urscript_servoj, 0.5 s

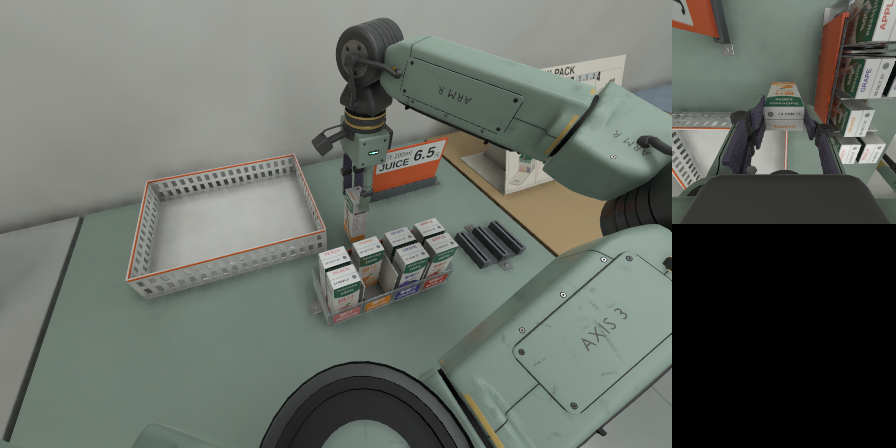R joints 51 113 -74 112 -62 95 -58, 632 81 966, -1 0 -100, -83 -56 0, 47. Torso joints 595. Base. Head 15 48. Camera 232 20 1323, 65 17 -74, 26 -97 0
servoj([0.8868, 1.9716, -1.2864, 1.9571, -1.0872, 1.6659, -1.0181])
rq_move(155)
set_torso([0.595])
set_base([0.000, 0.000, 0.0000])
set_head([0.2604, 0.8362])

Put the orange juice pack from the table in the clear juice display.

servoj([0.9636, 2.0685, -1.0796, 1.8877, -0.9228, 1.8183, -0.6535])
rq_move(161)
set_base([0.000, 0.000, 0.0001])
set_head([0.2600, 0.8337])
